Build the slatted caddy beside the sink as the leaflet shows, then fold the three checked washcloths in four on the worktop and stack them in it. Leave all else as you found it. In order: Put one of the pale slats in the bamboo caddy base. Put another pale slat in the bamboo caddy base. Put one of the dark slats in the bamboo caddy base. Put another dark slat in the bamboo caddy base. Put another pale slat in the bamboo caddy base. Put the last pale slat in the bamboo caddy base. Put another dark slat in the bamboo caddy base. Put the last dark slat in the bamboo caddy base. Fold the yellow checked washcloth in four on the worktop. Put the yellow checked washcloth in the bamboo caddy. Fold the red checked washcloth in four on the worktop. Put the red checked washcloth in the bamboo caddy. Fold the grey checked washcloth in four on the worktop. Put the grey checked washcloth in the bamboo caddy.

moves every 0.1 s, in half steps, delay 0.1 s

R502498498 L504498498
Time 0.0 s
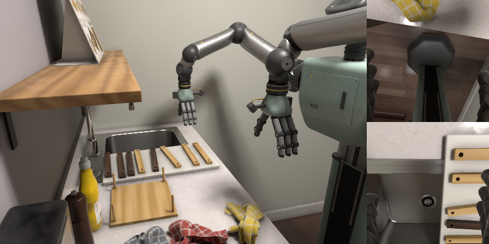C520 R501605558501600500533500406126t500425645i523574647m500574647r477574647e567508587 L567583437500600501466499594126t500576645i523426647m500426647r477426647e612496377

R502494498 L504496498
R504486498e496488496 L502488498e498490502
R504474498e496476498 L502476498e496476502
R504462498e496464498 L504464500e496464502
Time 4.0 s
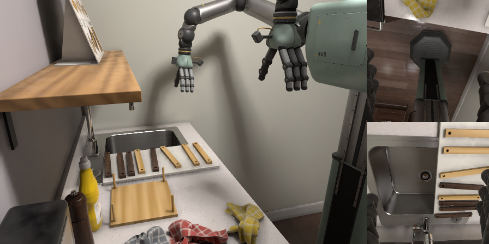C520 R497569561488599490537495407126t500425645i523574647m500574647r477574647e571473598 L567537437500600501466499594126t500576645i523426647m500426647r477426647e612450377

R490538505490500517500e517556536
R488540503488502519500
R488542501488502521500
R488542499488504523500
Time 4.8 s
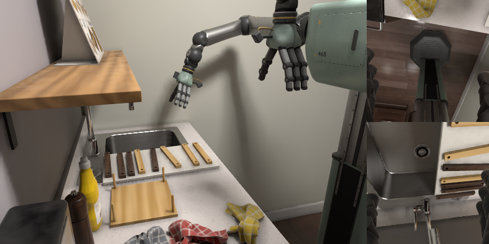C520 R490587561460589476534490406126t500425645i523574647m500574647r477574647e581499612 L567536437500600501466499594126t500576645i523426647m500426647r477426647e612450377

R492536495490516523500e543592512
R497536494490520521500e546592506
R499534492490524521500e546596498
R503534494490526519500e551600490
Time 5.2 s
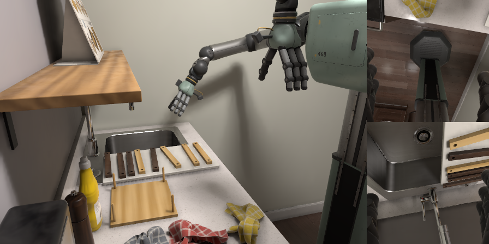C520 R488595560443579477523488403126t500425645i523574647m500574647r477574647e591520615 L567537437500600501466499594126t500576645i523426647m500426647r477426647e612450377

R505532494492528517500e550600480
R508530495493530515500e549598472
R512530495491532511500e549598464
R512524499491534509500e548594456
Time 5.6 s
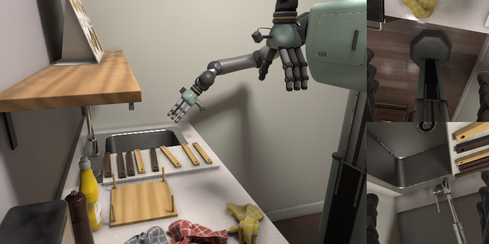C520 R488603559431571486503483401126t500425645i523574647m500574647r477574647e602541611 L567537437500600501466499594126t500576645i523426647m500426647r477426647e612450377

R512516503491538509500e545588450
R515512509490544505500e541584443
R517506516488548503500e536582435
R520500522488552501500e532576431
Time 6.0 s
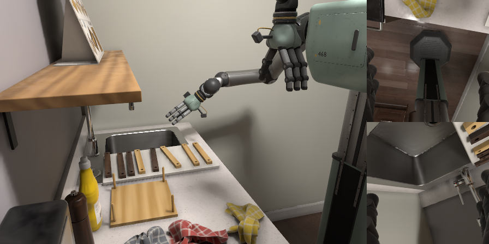C520 R490606561426567502475475406126t500425645i523574647m500574647r477574647e613560601 L567536437500600501466499594126t500576645i523426647m500426647r477426647e612450377

R528502527486554497500e527570426
R536502525483554492500e523562424
R546508522481554490500e519554423
R553512515479552486500e515544425
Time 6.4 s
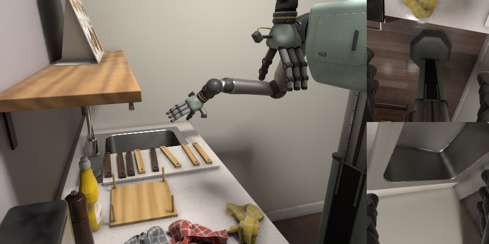C520 R496608567433571523440467427126t500425645i523574647m500574647r477574647e619576584 L567536437500600501466499594126t500576645i523426647m500426647r477426647e612450377

R560518505475548484500e509538426
R561518493476544482500e506532432
R564522486476540480500
R565522474474536478500
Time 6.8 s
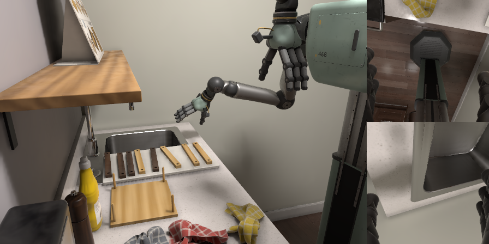C520 R511613567455585528413467463126t500425645i523574647m500574647r477574647e624587563 L567537437500600501466499594126t500576645i523426647m500426647r477426647e612450377

R561518469474532480500
R558518463476528480500
R554516461476522480500e500510454
R548510460478518482500e500506456
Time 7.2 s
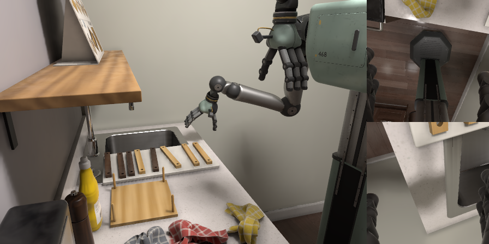C520 R523617561472594520404475485126t500425645i523574647m500574647r477574647e625590553 L567536437500600501466499594126t500576645i523426647m500426647r477426647e612450377

R542508462479516484500e500506460
R537506467483514486500
R531504473485510489500
R522502478489508491500
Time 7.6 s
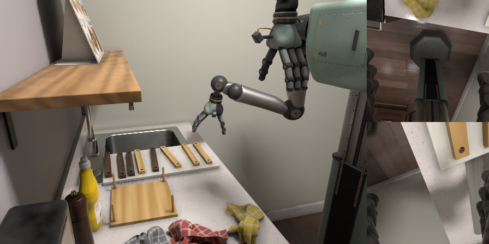C520 R532619552485599507401485500126t500425645i523574647m500574647r477574647e626591542 L567537437500600501466499594126t500576645i523426647m500426647r477426647e612450377

R516500483493506493500
R511500491
R506500497498500500500
R502498498498500500500
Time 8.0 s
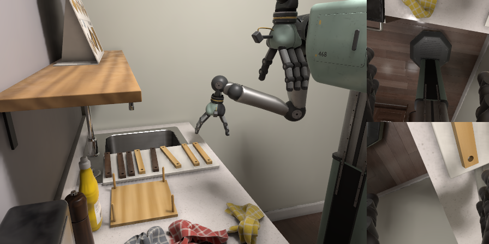C520 R534620550488599504401488503126t500425645i523574647m500574647r477574647e626592540 L567536437500600501466499594126t500576645i523426647m500426647r477426647e612450377

hold
R502498500
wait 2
R504498500
R506498501
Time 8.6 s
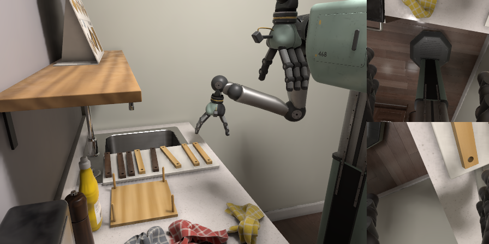C520 R534620550488599503401488503126t500425645i523574647m500574647r477574647e626592539 L567536437500600501466499594126t500576645i523426647m500426647r477426647e612450377

hold
hold
hold
B501498504
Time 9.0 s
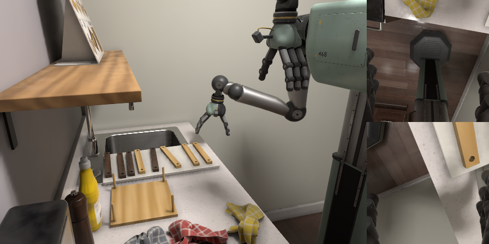C520 R535620550488599503401488503126t500425645i523574647m500574647r477574647e626592539 L567536437500600501466499594126t500576645i523426647m500426647r477426647e612450377

B504494515
B509487530
B513481545
B517475558
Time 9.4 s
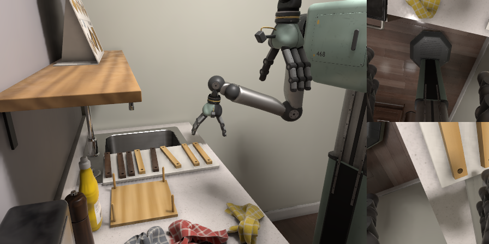C520 R525619543488599502401488495126t500425645i523574647m500574647r477574647e617592540 L567536432499600501458499591126t500576645i523426647m500426647r477426647e616450377

B520472566
B521471569
B521470571
B519472566
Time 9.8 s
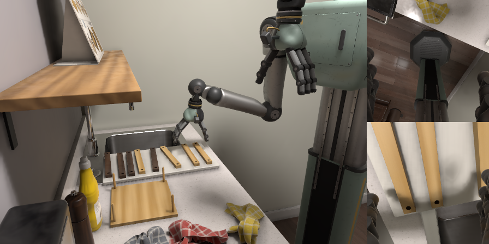C520 R502620523488599500404488475126t500425645i523574647m500574647r477574647e593592539 L566537424500600501440499580126t500576645i523426647m500426647r477426647e626450379

B517476558
B514481548
B510486534
B505493518
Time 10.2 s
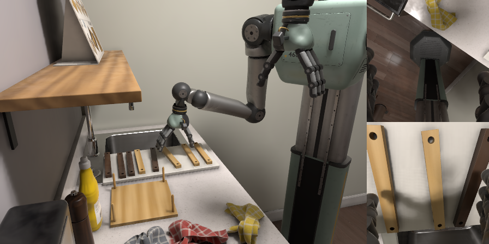C520 R490620507488599498408489462126t500425645i523574647m500574647r477574647e580592536 L567537417500600501430499572126t500576645i523426647m500426647r477426647e632450381

R504496500
hold
hold
hold
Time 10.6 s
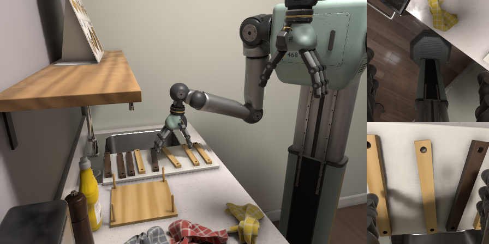C520 R490619504488599498409488460126t500425645i523574647m500574647r477574647e577592534 L568536416499600501429499570126t500576645i523426647m500426647r477426647e634450381

hold
hold
hold
hold
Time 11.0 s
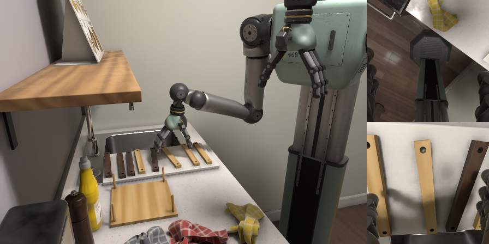C520 R489620504488599498409488460126t500425645i523574647m500574647r477574647e576592534 L567537416500600501429499570126t500576645i523426647m500426647r477426647e633450382

hold
hold
Rt500504500i500496500m500496500r500496500
R500500500t500507500i500493500m500493500r500493500
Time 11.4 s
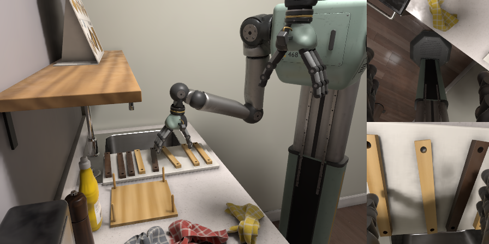C520 R489619505488599498409488460126t500425645i523574647m500574647r477574647e577592534 L568536416499600501429499570126t500576645i523426647m500426647r477426647e634450382

R500502500500500498500t500510500i500491500m500490500r500490500
R502504500t500510500i500490500m500490500r500490500
R502504500500500498500t500509500i500490500m500490500r500490500
R502504500t500507500i500489500m500490500r500490500
